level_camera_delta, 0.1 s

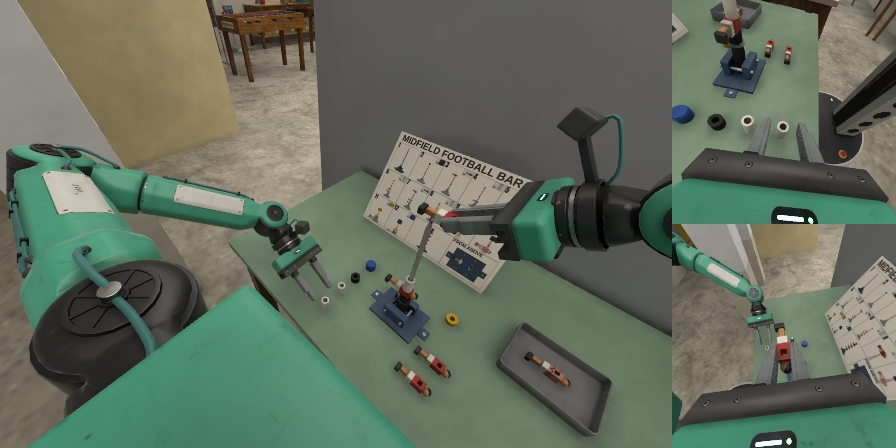R 173 253 272, -55 59 59, 72 -1 69, 18. L -39 545 341, 58 59 -56, -69 0 -72, 38. Base. Camera 608, 0 69 72, 100 0 0

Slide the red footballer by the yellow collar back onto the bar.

R493501515500500500496 L504513496 B500500500
